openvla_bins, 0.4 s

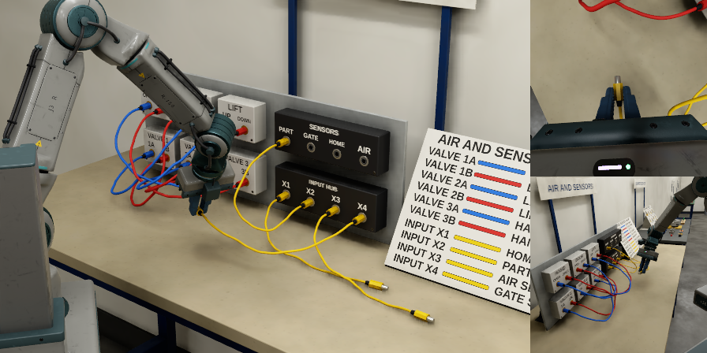R -142 67 1884, -20 65 73, 90 -18 41, 14. Base. Camera 847, -1 -93 -36

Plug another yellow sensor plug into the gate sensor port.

149 106 122 130 185 149 1 128 128 128
